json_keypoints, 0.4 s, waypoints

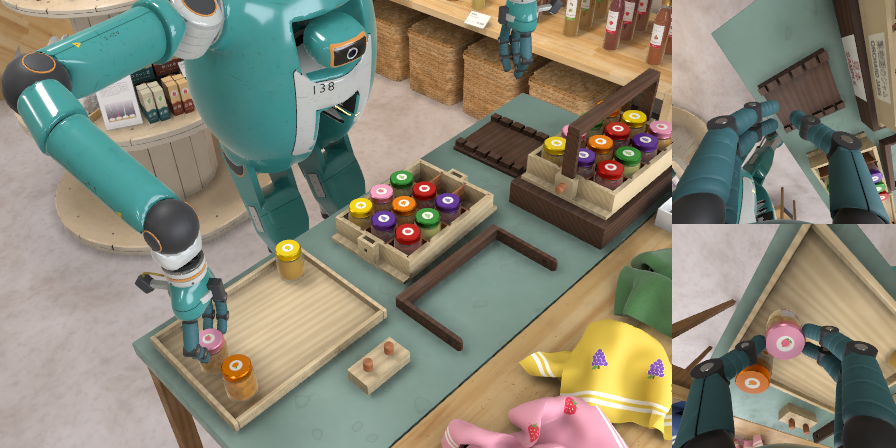R 409 -517 870, -2 3 -100, -62 78 3, 38, tips 0 -28 145, 12 28 147, -12 27 146. L 341 296 961, -1 0 -100, 87 -50 -1, 12, tips 0 15 146, 12 -14 147, -12 -14 146. Base. Camera 1131 -807 1711, -60 46 -65, 66 74 -8
{"right": {"points": [410.8, -520.0, 989.7, 427.0, -539.4, 868.9, 390.8, -494.1, 870.7], "thumb": [0.0, -27.8, 145.0], "index": [11.5, 27.6, 146.7], "middle": [-11.5, 27.0, 146.5]}, "left": {"points": [341.8, 295.7, 1081.4, 354.2, 287.8, 961.2, 326.9, 303.6, 961.5], "thumb": [0.0, 15.0, 145.8], "index": [11.5, -13.6, 146.6], "middle": [-11.5, -13.8, 146.2]}, "base": [0.0, 0.0, 0.000]}

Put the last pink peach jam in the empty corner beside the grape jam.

{"right": {"points": [411.0, -518.4, 1032.7, 422.5, -531.9, 912.1, 395.7, -498.5, 913.4], "thumb": [0.0, -0.4, 133.9], "index": [11.5, 4.6, 139.7], "middle": [-11.5, 5.6, 139.9]}, "left": {"points": [341.7, 295.9, 1081.4, 354.2, 288.0, 961.3, 326.7, 303.8, 961.6], "thumb": [0.0, 14.9, 145.9], "index": [11.5, -12.9, 146.6], "middle": [-11.5, -13.1, 146.2]}}
